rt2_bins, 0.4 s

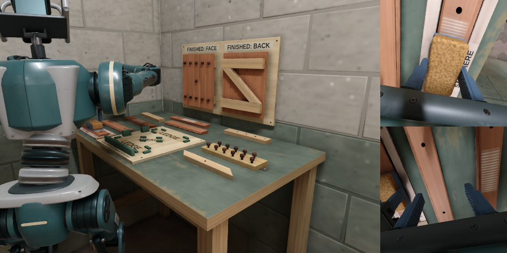R 574 -172 113, 0 1 -100, 50 -87 -1, 72. L 496 -52 44, 1 0 -100, -50 87 0, 51. Base. Camera -855 -307 361, 95 -18 -26, -19 -98 -1

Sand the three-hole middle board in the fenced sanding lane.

0 128 128 128 128 128 128 88 114 121 128 128 128 128 160 128 128 128
